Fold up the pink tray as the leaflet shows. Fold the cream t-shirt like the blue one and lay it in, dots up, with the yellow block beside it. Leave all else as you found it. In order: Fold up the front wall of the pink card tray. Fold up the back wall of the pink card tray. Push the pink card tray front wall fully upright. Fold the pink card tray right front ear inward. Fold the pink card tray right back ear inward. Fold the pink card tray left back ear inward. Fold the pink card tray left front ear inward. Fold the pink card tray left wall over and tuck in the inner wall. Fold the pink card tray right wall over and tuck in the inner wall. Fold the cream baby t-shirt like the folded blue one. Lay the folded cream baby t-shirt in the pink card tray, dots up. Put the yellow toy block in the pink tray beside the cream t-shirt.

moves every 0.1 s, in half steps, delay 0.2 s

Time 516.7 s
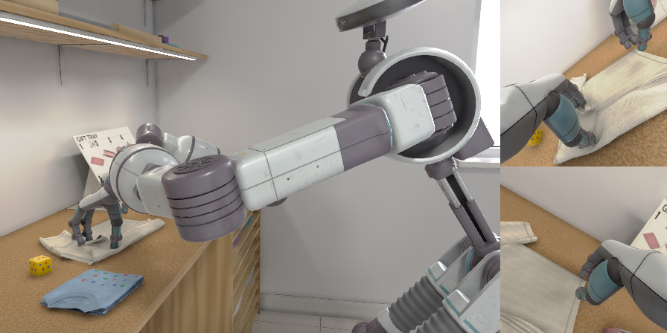C510 R392591597501600500406501535024t521536654i530580655m506580655e517582626 L396600536494600502593506465071t521489653i530401655m506395654e480542424

Lt501479497m500507499
Lt500490499m500506500
Lt500499501i500502501m500504501
L500498500t500504502i500500501m500503501
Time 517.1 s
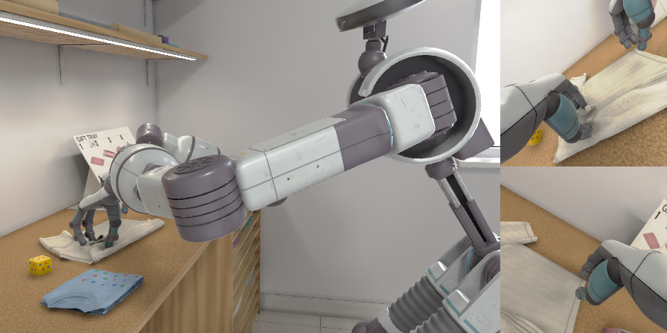C510 R392591597501600500406501535024t521536654i530580655m506580655e517582626 L396600536494600502594506465037t522465651i530414653m506403653e480542424

Lt500504501m500503500
Lm500503500
hold
hold
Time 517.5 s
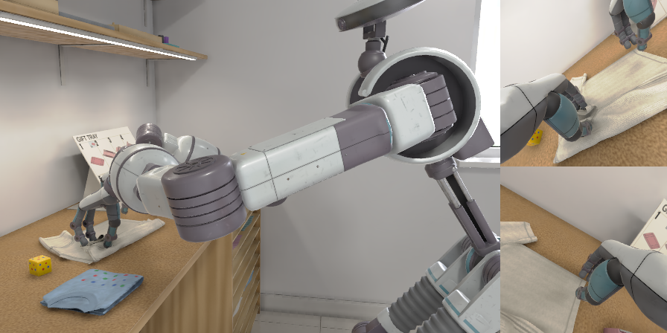C510 R392591597501600500406501535024t521536654i530580655m506580655e517582626 L396600536494600502593506465037t522468652i530415654m506406654e480542424

Lt500502501
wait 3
Li500500501
Lt500502500i500499501
L502502499t499507500i500494501m500496500
L504502499499500498500t500504500i500496500m500501500
L506502498t500507500i500493500m500498500
L506500498t500503500i500497499m500502500e499492498
L506502498500500497500t500507500i500495500m500497500
